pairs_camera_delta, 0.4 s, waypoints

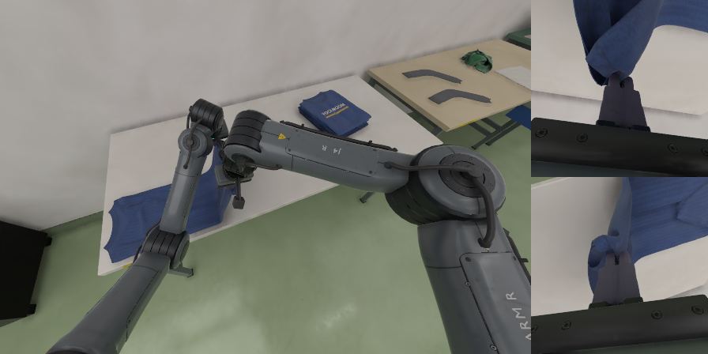R -117 24 569, -32 33 89, -90 19 -39, 3. L -188 -135 670, -17 12 98, -93 32 -20, 3. Base. Head 6 57. Camera 1517, 0 -54 -84

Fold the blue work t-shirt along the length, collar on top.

R: position x=-40 y=+2 z=-27 rotation rx=+0.2 ry=-2.1 rz=+1.8 grip=-3 | L: position x=-41 y=+2 z=-27 rotation rx=+0.9 ry=+0.1 rz=+0.0 grip=-2 | base forward=+0 left=+0 turn_left=+0.0 | head pan=-0.1 tilt=+0.0
